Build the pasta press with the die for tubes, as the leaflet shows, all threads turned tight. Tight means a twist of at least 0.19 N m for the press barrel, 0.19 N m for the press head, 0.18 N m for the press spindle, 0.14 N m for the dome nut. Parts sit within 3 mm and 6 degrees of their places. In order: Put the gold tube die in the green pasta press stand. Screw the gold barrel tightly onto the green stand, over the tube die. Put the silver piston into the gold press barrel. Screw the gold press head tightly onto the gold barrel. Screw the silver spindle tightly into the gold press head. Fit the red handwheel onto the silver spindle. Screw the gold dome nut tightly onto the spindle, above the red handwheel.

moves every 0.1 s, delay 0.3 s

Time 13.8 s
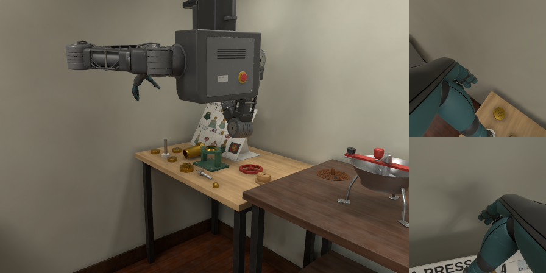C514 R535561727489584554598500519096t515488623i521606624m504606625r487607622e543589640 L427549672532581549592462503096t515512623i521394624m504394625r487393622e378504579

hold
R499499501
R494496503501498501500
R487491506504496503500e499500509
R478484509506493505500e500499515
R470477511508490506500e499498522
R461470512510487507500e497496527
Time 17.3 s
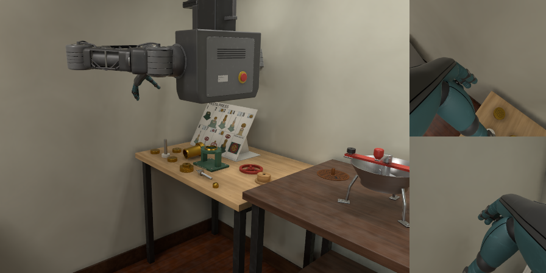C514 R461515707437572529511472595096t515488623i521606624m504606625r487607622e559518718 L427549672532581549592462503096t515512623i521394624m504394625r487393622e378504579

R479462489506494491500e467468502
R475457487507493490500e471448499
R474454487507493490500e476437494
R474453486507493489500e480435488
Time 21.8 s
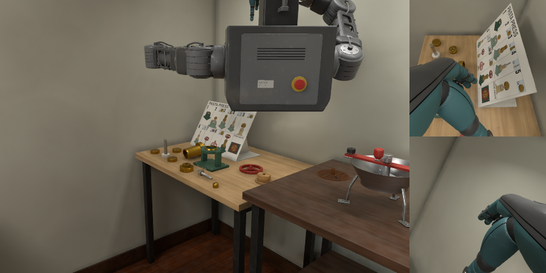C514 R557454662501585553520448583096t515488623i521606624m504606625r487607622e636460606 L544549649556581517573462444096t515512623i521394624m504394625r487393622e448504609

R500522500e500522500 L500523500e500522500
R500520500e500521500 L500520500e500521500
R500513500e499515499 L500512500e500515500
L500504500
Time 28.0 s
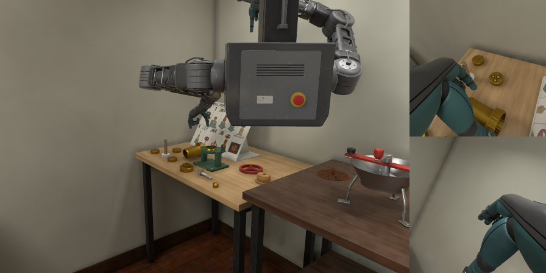C514 R557466662501585553520448583096t515488623i521606624m504606625r487607622e636472606 L489597682515592535599486493053t515499624i515407625m506456575r490460566e443527604

L461526524503488505500
L463527523503489505500
L467527521502490505500
L480525516501494503500
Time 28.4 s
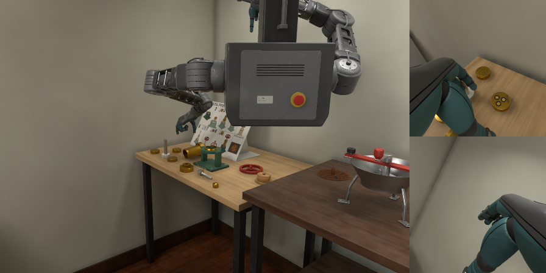C514 R557466662501585553520448583096t515488623i521606624m504606625r487607622e636472606 L471608693501592539599495512053t515499624i515407625m506456575r490460566e447532607

L493522509
L499513504
L500505501
hold
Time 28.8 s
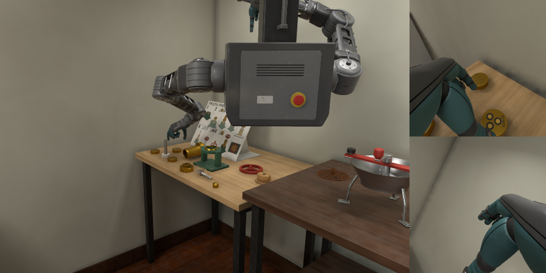C514 R557466662501585553520448583096t515488623i521606624m504606625r487607622e636472606 L459620701491591540597499523053t515499624i515407625m506456575r490460566e456539611

hold
L501511504t500496500i500505500
L500522507t500489501i500511501m500500499r500500499
L501525507t500497500i500504500r501500500
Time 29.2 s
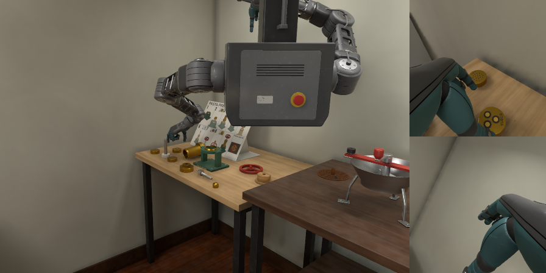C514 R557466662501585553520448583096t515488623i521606624m504606625r487607622e636472606 L459622702491591541597499523053t515499624i515407625m506456575r490460566e458541612

L500521506t500486500i501514500m500500498r500500499
L499518506t500503499i500497499m500500501r500500501
L499515505i500496500m500500501
L500509502
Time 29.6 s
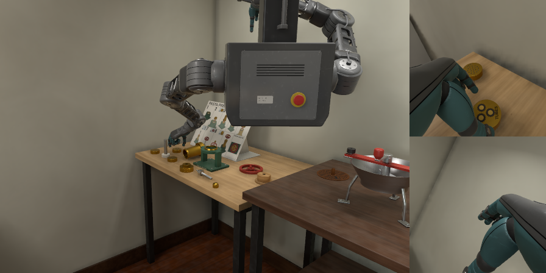C514 R557466662501585553520448583096t515488623i521606624m504606625r487607622e636472606 L459630704491591541597499523042t515493625i515414626m506456574r490460566e463545613

hold
hold
Lt500493501i500505500
Lt500487501i500511500
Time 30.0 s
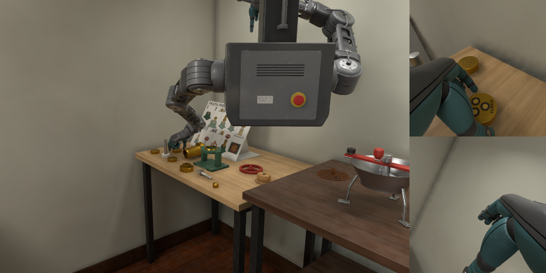C514 R557466662501585553520448583096t515488623i521606624m504606625r487607622e636472606 L459636706491591541597499523045t515494624i515412626m506456574r490460567e470549614

Lt500487500
Lt500496500i500506500
Lt501492499i501509499m500500499r500500498
Lt502475495i503526495m500500497r500500497
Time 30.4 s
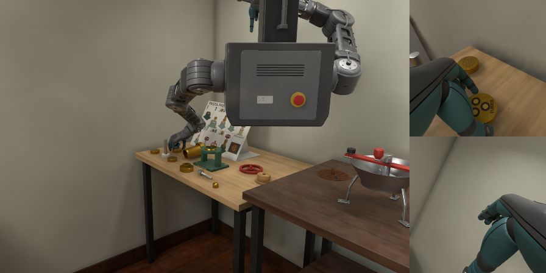C514 R557466662501585553520448583096t515488623i521606624m504606625r487607622e636472606 L459636706491591541597499523035t515487625i515419626m506456574r490460567e470549614

Lt504459487i505539487
Li505539487m500500497r500500497
L500498501t504456484i504544483m500500497r500500497
L500492501m500500497
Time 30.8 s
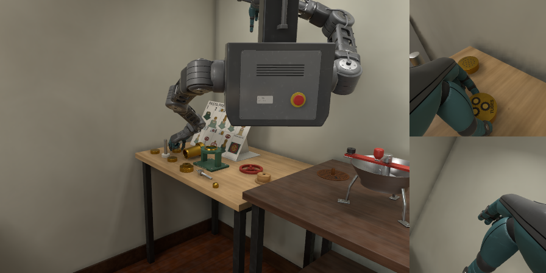C514 R557466662501585553520448583096t515488623i521606624m504606625r487607622e636472606 L459636706491591541597499523031t515484625i516422626m506456573r490460564e470549614

L499486500t513459485i488543482m500500497r500500497
L499482500t516461486i499543483m500500497
L499481501t513465489i502537488m500500497r500499497
L500488500t507472493i501530493m500500497r500499497
